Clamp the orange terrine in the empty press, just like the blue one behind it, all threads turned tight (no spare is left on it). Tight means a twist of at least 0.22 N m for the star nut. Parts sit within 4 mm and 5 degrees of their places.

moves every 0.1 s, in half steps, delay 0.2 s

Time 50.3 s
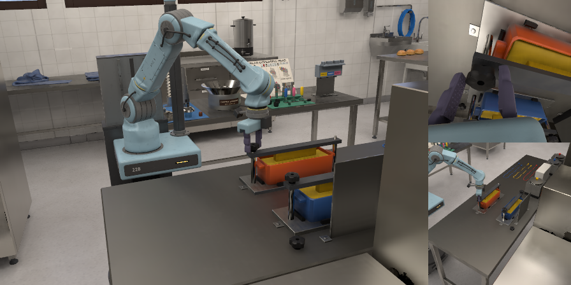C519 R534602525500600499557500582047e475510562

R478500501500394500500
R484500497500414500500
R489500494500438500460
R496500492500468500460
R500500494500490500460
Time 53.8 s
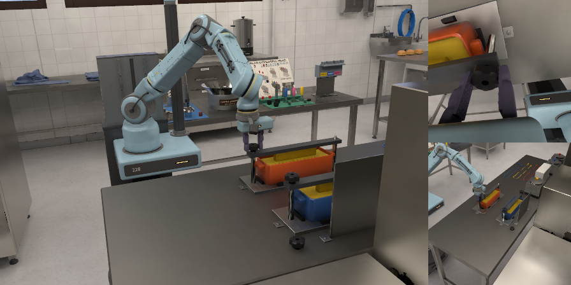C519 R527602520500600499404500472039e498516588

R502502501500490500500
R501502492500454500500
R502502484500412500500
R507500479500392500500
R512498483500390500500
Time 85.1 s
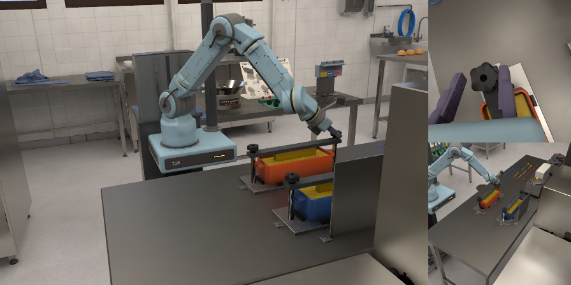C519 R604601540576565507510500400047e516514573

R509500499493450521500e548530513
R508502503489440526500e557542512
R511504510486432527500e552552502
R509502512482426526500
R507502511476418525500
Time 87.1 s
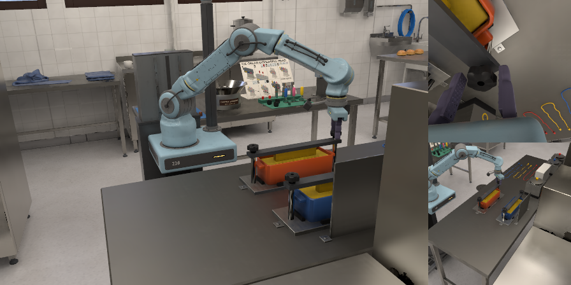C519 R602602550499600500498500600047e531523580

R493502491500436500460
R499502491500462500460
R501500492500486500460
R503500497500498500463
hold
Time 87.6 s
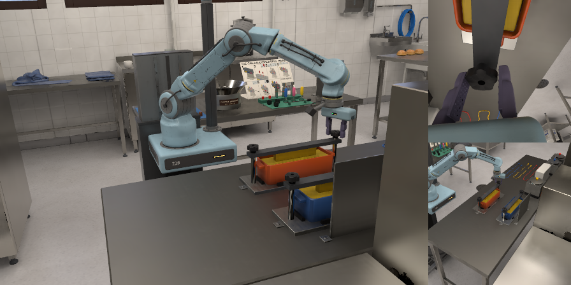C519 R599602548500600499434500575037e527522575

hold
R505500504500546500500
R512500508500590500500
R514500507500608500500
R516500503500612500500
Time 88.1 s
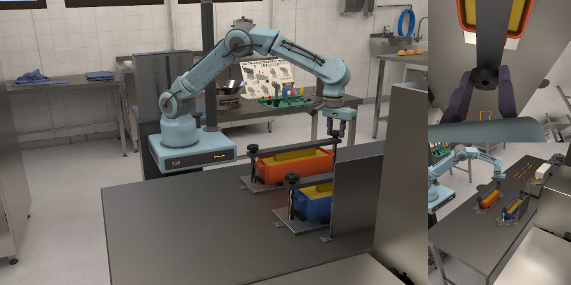C519 R600602548500600499443500582034e528523575

R517500500500612500500
R516500497500612500500
R515500493500612500500
R512500489500616500500
R511500487500618500500
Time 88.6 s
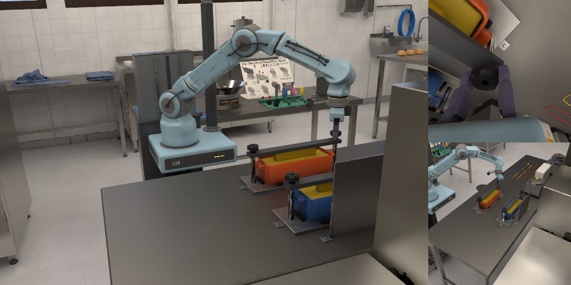C519 R604602549500600500540500591034e534525582

R507500486500618500500
R503500484500618500500
R500500483500620500500
R495500483500618500500
R493500485500616500500
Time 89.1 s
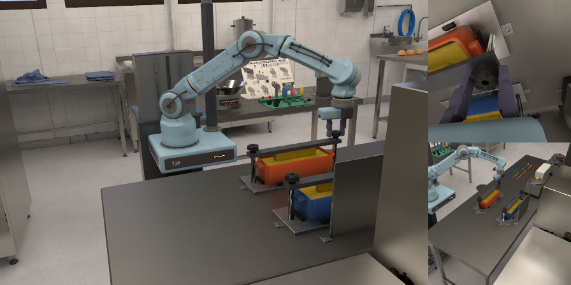C519 R606602545500600500600500506034e540529587

R490500486500618500500
R487500489500618500500
R484500492500618500500
R482500496500616500500
R483500500500616500500
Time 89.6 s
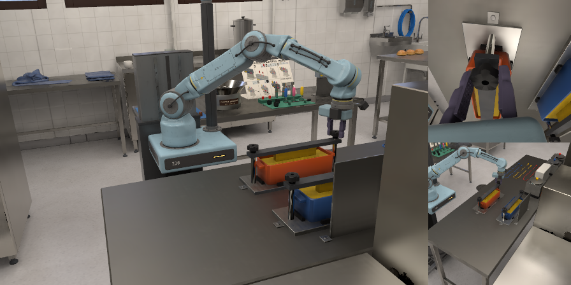C519 R604602541500600500550499413034e543530591

R482500504500618500500
R485500507502616501500e518508540
R486500510502616501500
R490500511500602500500
R492500510500576500513
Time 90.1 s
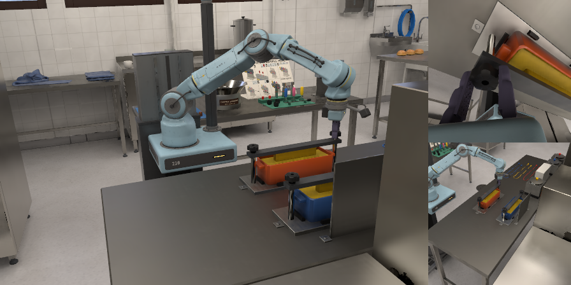C519 R600602541500600499446500416034e547531600

R495500507502548501500e512514521
R499500504502518501500
hold
hold
R502500494500470500500
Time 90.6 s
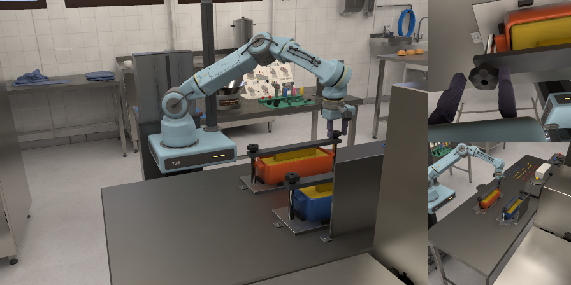C519 R598602543500600500408500462047e550534607

R501500485500426500500
R505500480500398500500
R512500483501390498500
R519500490501388498500
R519500494500392500500
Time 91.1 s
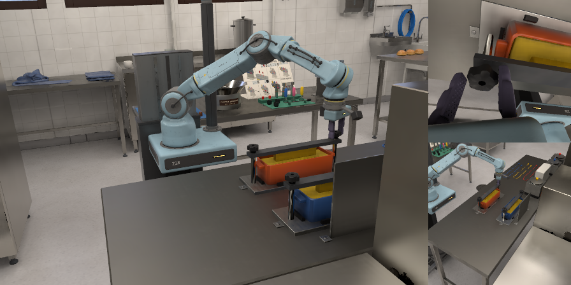C519 R598602541500600500434500425047e548532602

R522498499498390499500
R522500504500390500500
R519500507500388500500
R517500510500390500500
R516498514500392500500
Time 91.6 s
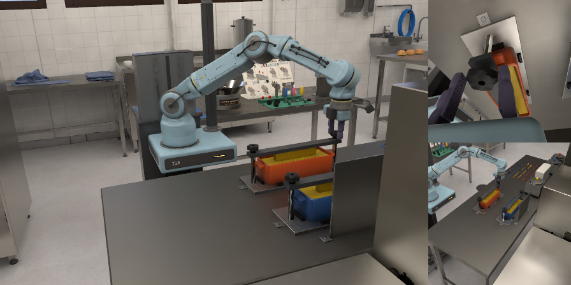C519 R604602540500600499532499405047e545532593

R513500517500392500500
R508502520500390500500
R503500522500390500500
R499500521500392500500
R495500520500390500500
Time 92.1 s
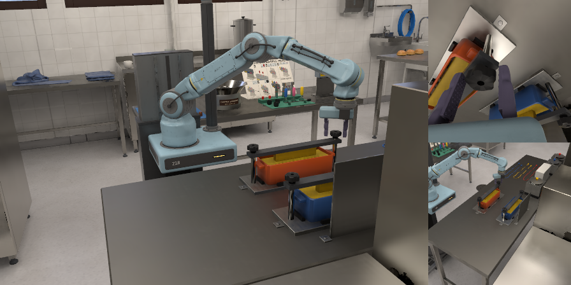C519 R608602543500600500598500479047e542531588

R491500520500388500500
R488500517500390500500
R483500513500392500500
R481500510500390500500
R478498507500388500500
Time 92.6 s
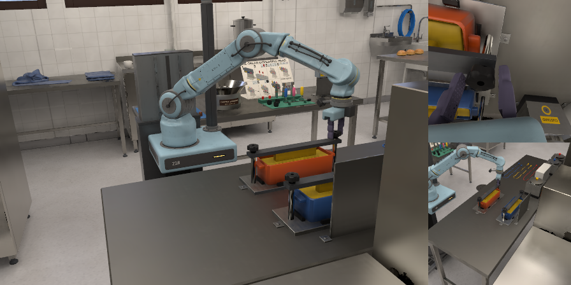C519 R606602549500600500569500573047e537526585

R478500503500390500500
R480500497500390500500
R481500493500390500500
R484500492500404500500
R491500490500428500460
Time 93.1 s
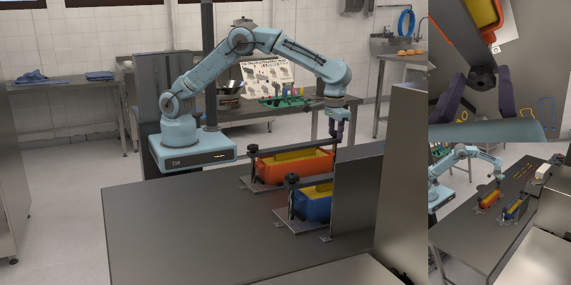C519 R601602550500600500473500596047e530522579

R497500490500454500460
R503500492500482500460
R501500498500496500463
R500500500
hold
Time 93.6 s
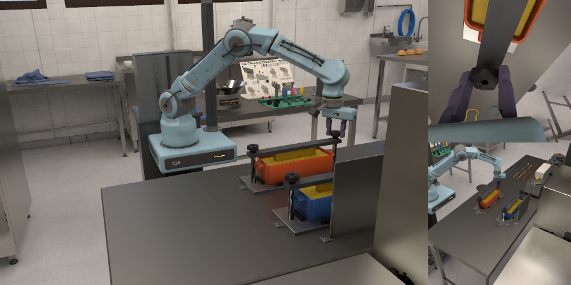C519 R599602547500600499424500565035e527522574

hold
R504500506502548501500
R511500510502594501500
R514500509500612500500
R515500505500612500500
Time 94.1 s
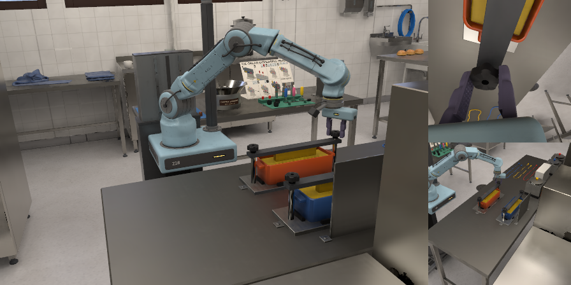C519 R599602548500600499433500574034e528522575

R516500502500612500500
R515500499500612500500
R515500495500612500500
R513500492500610500500
R512500489500612500500
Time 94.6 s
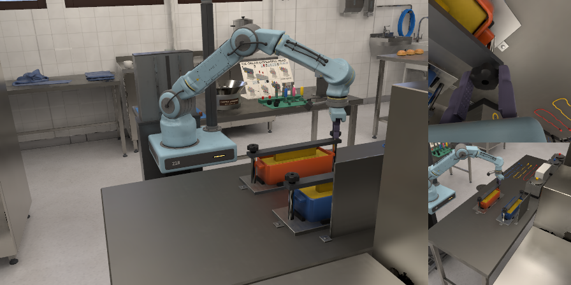C519 R603602549500600499530501595034e534524582

R509500486500610500500
R505500485500612500500
R503500484500610500500
R499500485500612500500
R495500483500612500500
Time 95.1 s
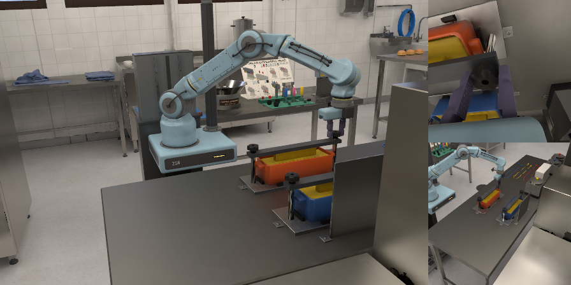C519 R606602546500600500597500523034e539528587

R493500485500610500500
R489500488500610500500
R487500489500610500500e514506526
R486500493500612500500
R484500497500612500500
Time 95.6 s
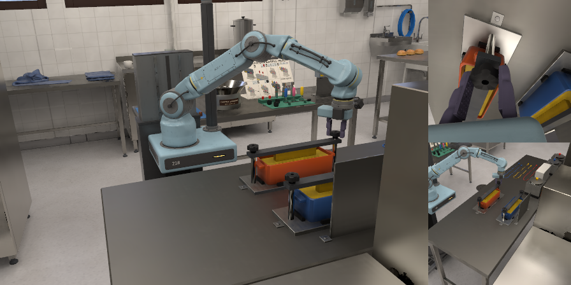C519 R605602542500600500570500428034e543530591

R484500498500610500500
R482500502500610500500
R483500505500610500500
R486500510500610500500
R488500511500606500500
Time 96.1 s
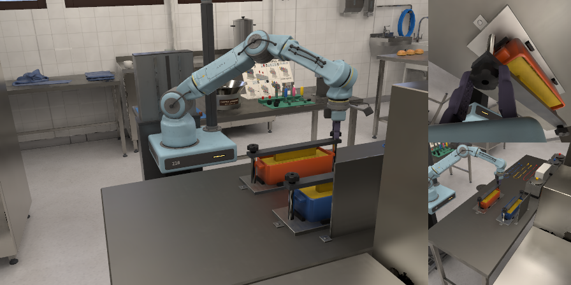C519 R601602540500600499473500404034e546532598

R492500512500588500500
R495500509500564500513e516516527
R496500505502534501500e511514517
hold
hold
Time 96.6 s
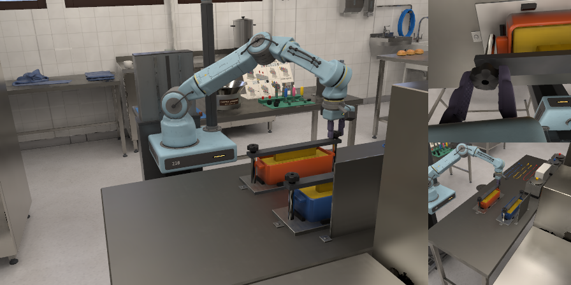C519 R598602543500600499409500458035e550534607

R501502498500492500500
R501500490498454499500
R502500482498412499500
R507500481500392500500
R515500486500390500500
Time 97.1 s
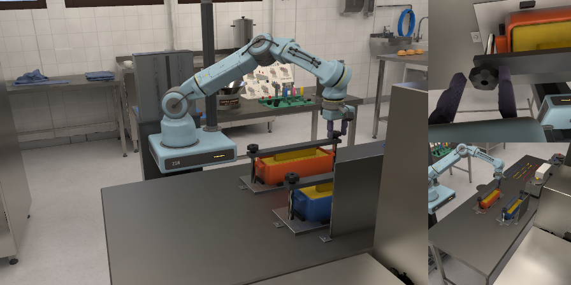C519 R598602542500600499413500450047e550534607

R520500492500388500500
R520500497500388500500
R522500499500390500500
R522498504500392500500
R518500509500390500500
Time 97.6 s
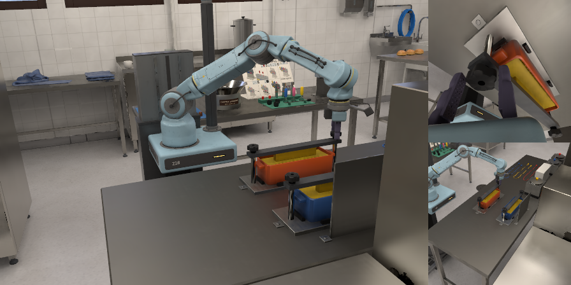C519 R602602539500600499498499400047e546532596

R517500512500390500500
R514500515500390500500
R510500519500388500500
R507500522500390500500
R503500522500392500500
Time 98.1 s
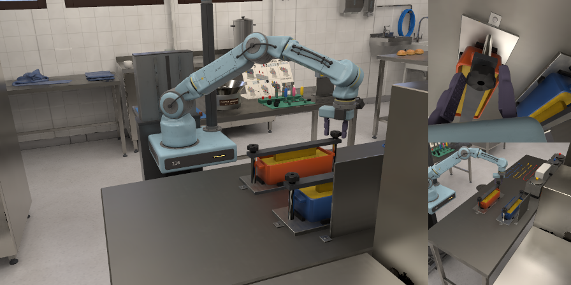C519 R607602542500600499584499447047e543532590

R499500521500390500500
R493500519500390500500
R489500519500390500500
R486500516500390500500
R483500513500392500500
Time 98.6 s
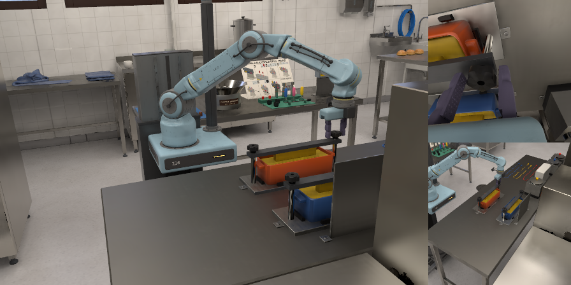C519 R607602547500600500589500545047e539528587

R480500510500390500500
R479498505500388500500
R478500501500392500500
R480502495500392500500
R482500491500394500500
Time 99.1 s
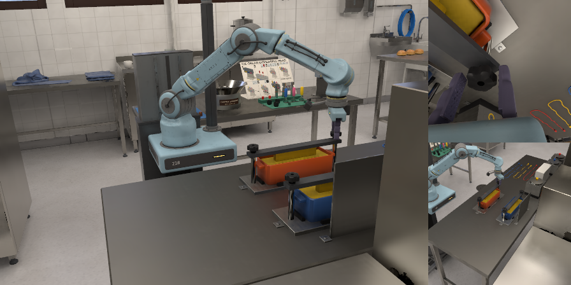C519 R602602550500600500506500600047e532523582

R486500491500414500500
R493500489500438500460
R499500491500466500460
R502500494500488500460
R503500499500498500463
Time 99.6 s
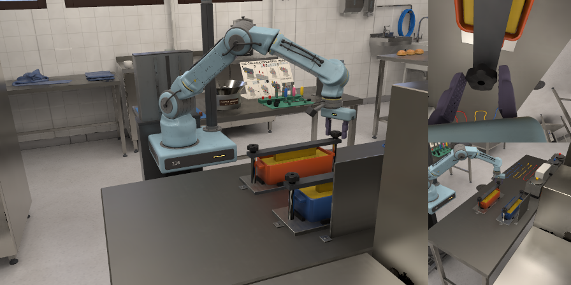C519 R598602548500600499429500570044e527522575

hold
hold
R504500506500548500500
R512500508500594500500
R514500507500612500500
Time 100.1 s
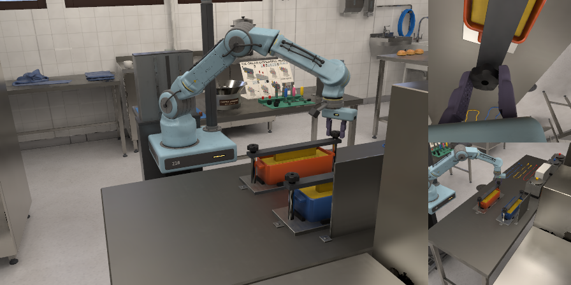C519 R599602547500600499425500566035e527523575

R515500505500610500500
R516500502500610500500
R516500497500610500500
R515500495500610500500
R514500490500612500500
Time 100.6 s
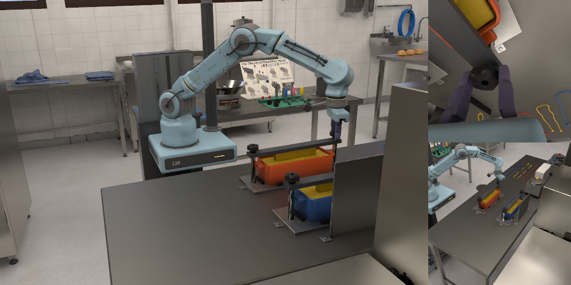C519 R603602549500600500511500599035e533524581

R511500487500612500500
R509500486500612500500
R505500485500610500500
R502500484500610500500
R498500482500612500500e518512521
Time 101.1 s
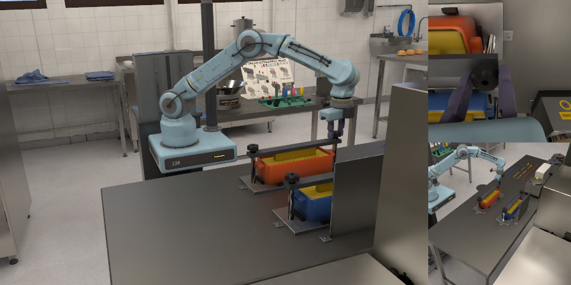C519 R606602546500600500591500541035e539527586

R495500483500612500500
R492500487500612500500
R489500488500610500500
R486500491500612500500
R484500492500610500500
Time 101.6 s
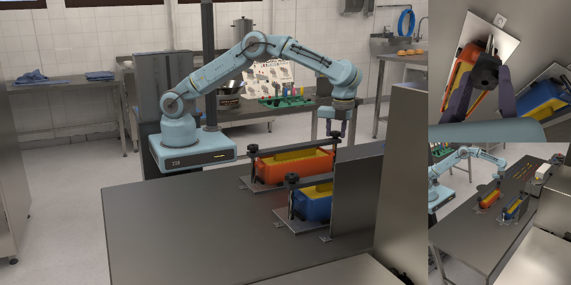C519 R606602542500600500582499442035e543531591

R482500496500612500500
R483500500500612500500
R482500504502610501500
R483500507502612501500
R486500510502612501500
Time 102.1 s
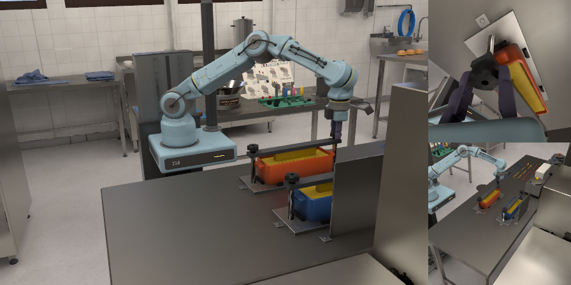C519 R602602540501600499492499400035e546532597

R487500512502608501500
R492500512502588501500
R495500509502564501512e516520527
R498500506502534501500e512516519
hold
